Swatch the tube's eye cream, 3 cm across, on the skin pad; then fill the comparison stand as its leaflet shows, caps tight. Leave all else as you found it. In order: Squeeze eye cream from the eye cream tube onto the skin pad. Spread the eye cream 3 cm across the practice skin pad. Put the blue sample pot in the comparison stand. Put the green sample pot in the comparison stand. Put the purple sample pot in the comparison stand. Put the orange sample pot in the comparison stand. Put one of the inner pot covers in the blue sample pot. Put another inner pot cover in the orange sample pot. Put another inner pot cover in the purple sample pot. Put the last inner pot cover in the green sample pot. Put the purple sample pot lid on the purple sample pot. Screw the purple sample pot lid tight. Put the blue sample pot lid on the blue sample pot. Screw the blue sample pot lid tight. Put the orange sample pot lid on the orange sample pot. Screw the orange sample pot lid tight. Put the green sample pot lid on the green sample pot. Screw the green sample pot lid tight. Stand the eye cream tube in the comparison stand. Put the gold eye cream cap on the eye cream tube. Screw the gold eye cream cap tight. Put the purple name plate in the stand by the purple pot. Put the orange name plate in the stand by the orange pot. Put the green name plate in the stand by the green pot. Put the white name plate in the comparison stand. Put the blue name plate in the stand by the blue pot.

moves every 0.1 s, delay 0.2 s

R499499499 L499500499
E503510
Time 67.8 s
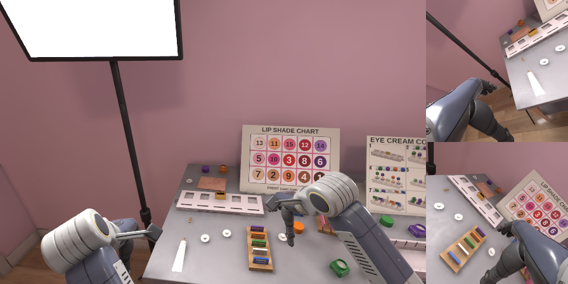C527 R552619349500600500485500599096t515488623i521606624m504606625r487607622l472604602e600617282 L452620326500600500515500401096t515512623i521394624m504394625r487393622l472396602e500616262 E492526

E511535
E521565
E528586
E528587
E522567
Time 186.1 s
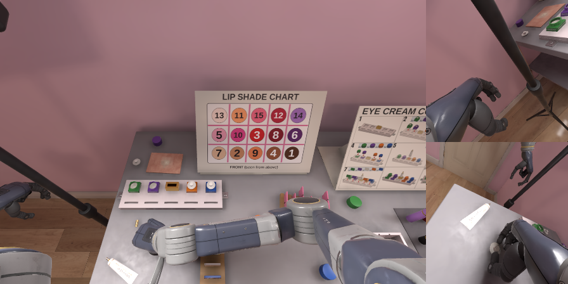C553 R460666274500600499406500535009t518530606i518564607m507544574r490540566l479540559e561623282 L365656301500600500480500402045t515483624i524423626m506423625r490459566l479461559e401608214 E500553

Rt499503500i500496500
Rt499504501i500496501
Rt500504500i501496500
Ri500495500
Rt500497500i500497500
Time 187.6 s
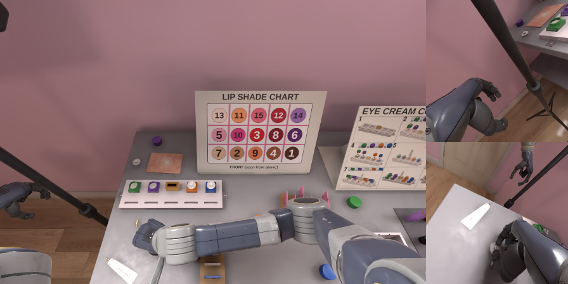C553 R460666273500600499406500535001t517534606i519557608m507544568r490540561l479540555e561623282 L365656301500600500480500402045t515483624i524423626m506423625r490459566l479461559e401608214 E500553

R500487502e496495508
R499480506e495493510
R498475515m500501499r500501499e495490514
R498473524e495486518
R496478533e496484519
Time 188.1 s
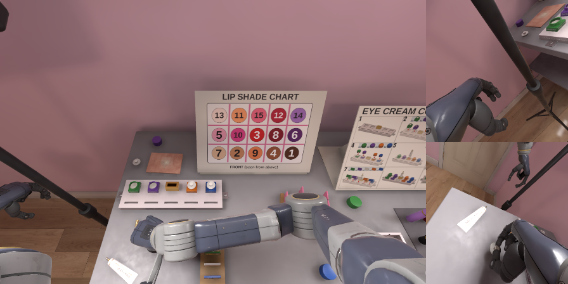C553 R459660276500600499406500535001t518534606i519557608m507544565r490541558l478541552e560620286 L365656301500600500480500402045t515483624i524423626m506423625r490459566l479461559e401608214 E500553

R495485541e497484519
R494491545e498484517
R494495546e497485515
R494499546e496486513
R494500544e495487511
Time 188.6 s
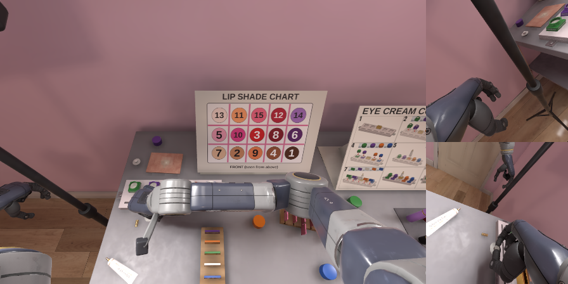C553 R456651297500600499406501535001t518534606i519557608m507545564r490541558l478541552e558611296 L365656301500600500480500402045t515483624i524423626m506423625r490459566l479461559e401608214 E500553

R496501538e494489509
R497503530e494492506
R498505519e496496503
R500506510
R501504504
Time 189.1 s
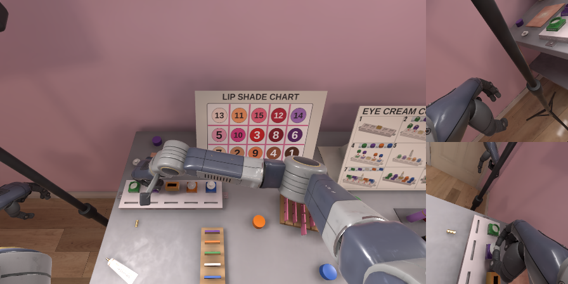C553 R453652318500600499406501535001t518534606i519557608m507545564r490541558l478541552e555606300 L365656301500600500480500402045t515483624i524423626m506423625r490459566l479461559e401608214 E500553

hold
hold
R501500499
R500502498
R500504498
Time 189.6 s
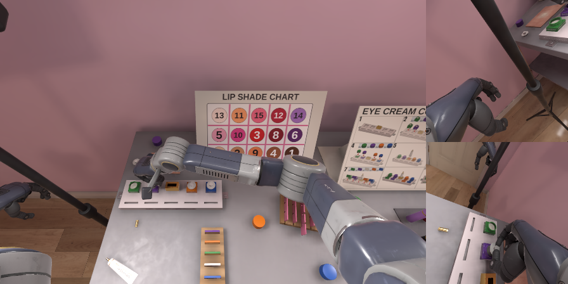C553 R453653320500600499406500535001t518534606i519557608m507545564r490541558l478541552e555606300 L365656301500600500480500402045t515483624i524423626m506423625r490459566l479461559e401608214 E500553

R501504498
R501504499
R501504499
R501503498
R501503499
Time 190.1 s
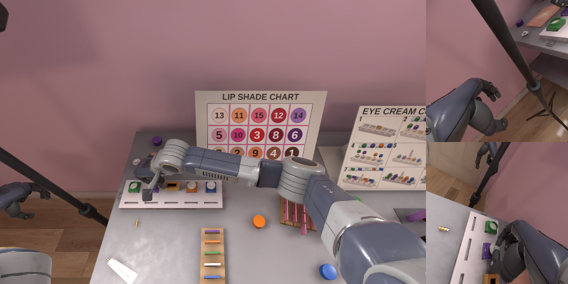C553 R453656320500600499407500536001t518534606i519557608m507545564r490541558l478541552e555607299 L365656301500600500480500402045t515483624i524423626m506423625r490459566l479461559e401608214 E500553

R501503499
R501502499
hold
Rt501503499r499501499
hold
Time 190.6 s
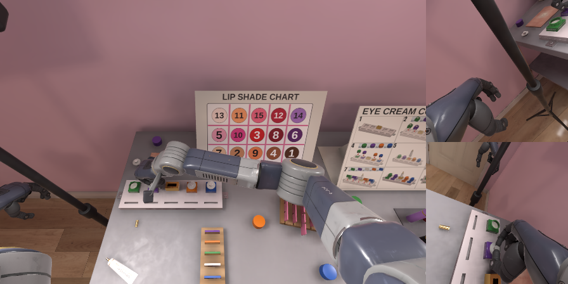C553 R453657320500600499406500535001t518534606i519557608m507545564r490541558l478541552e555607299 L365656301500600500480500402045t515483624i524423626m506423625r490459566l479461559e401608214 E500553

Rt500502499i500497498r500501500
Rt500501500i500499500r501500500
Rt500499500i500501500r501499500
Rt500498500i500502500r500499500
R501498499t500496501i500504500
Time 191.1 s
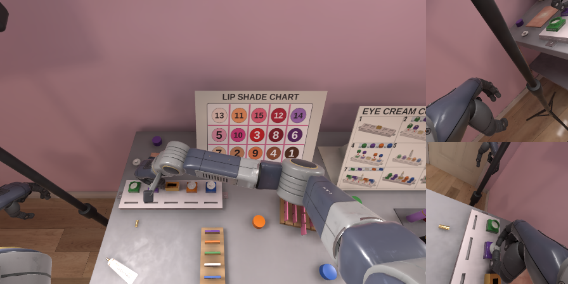C553 R453657320500600499406500535002t518534606i519557608m507545564r490542557l478541552e555607299 L365656301500600500480500402045t515483624i524423626m506423625r490459566l479461559e401608214 E500553

R500495499t500495501i500505500
R499491500500501500500t500496500i499505500m500499504r500500502l500499502
R495489506500504500500i499505500m500500506r500498503l500499504
R489489514501507500500m500500506r500499506l500499503
R483492522501511500500m500500506
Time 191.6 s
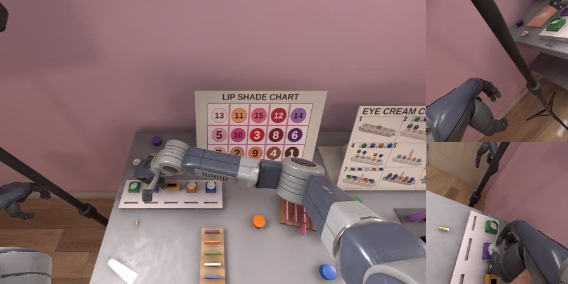C553 R452655320500600499407500537010t518528607i518563608m507544566r490541558l478540553e553606300 L365656301500600500480500402045t515483624i524423626m506423625r490459566l479461559e401608214 E500553

R479496526500515500500l500500502
R478498527500517501500r500500502
R478499528501518501500m500500502r500500502e467485502
R479500528501519500500l501500502
R479502528501518500500
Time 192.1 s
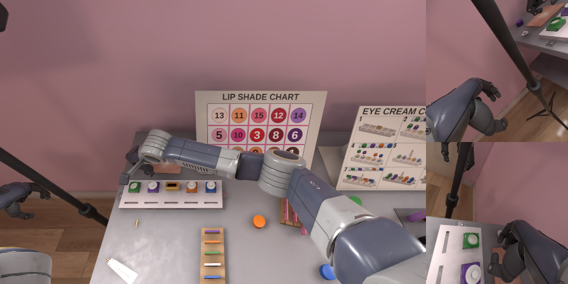C553 R441653333500600499419501559012t518528607i518566608m507544573r490540564l478540557e538599302 L365656301500600500480500402045t515483624i524423626m506423625r490459566l479461559e401608214 E500553

R480507525501516501500r500500501
R483511521501513501500l500499501
R491513513501509500500
R498514504501506500500
R501509500
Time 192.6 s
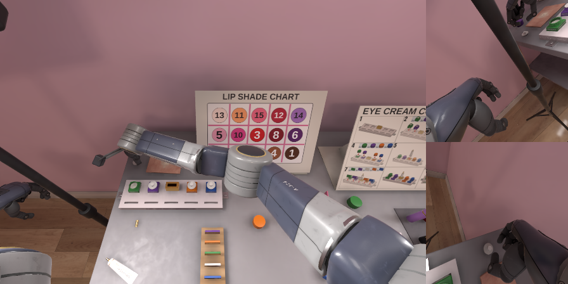C553 R431656347500600499440501580012t518528607i518566608m507544574r490540566l479539559e518592296 L365656301500600500480500402045t515483624i524423626m506423625r490459566l479461559e402608214 E500553

hold
hold
hold
R501503499
R501507498
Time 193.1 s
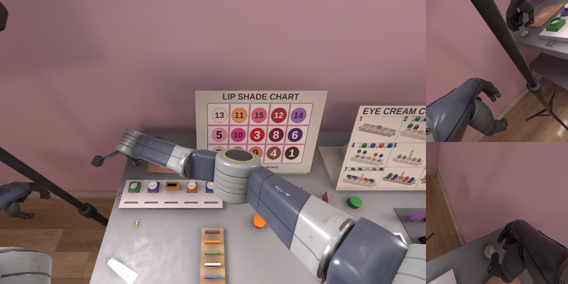C553 R430660348500600500443500582012t518528607i518566608m507544574r490540566l479539559e516592295 L365656301500600500480500402045t515483624i524423626m506423625r490459566l479461559e401608214 E500553

R501509498
R502510499
R502509499
R501506498t500502500
R501503498t500503499i500497499m500500499r500500499
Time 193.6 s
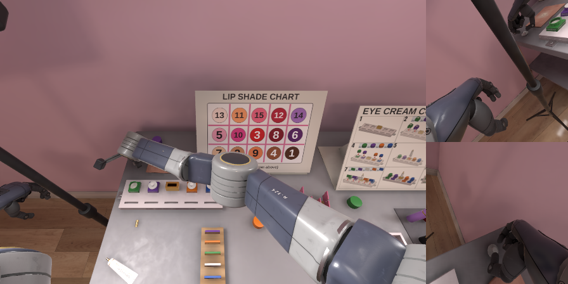C553 R430665348500600500443500582012t518528607i518566608m507544574r490540566l479539559e514593292 L365656301500600500480500402045t515483624i524423626m506423625r490459566l479461559e402608214 E500553

R502501499t500503500i500497500m499500500r499500500
Rt500502499i500498499m500500499r500500499
Rt500501500i500499500m500500501r500500501
Ri500498499m500500499r500501500
R501499499t500502499i501496499m500500497r500500497l501501498
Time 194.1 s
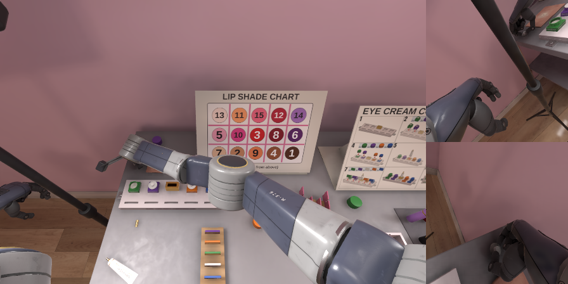C553 R430666348500600500443500582008t518531606i518563607m506544574r490540566l479539559e514593292 L365656301500600500480500402045t515483624i524423626m506423625r490459566l479461559e402608214 E500553

hold
Rt500503499i500497499m500500497r500500497l501500497
Rt500501501i500499501m500500503r500500502l500500502
Rt500503501i500497501
Rt500503501
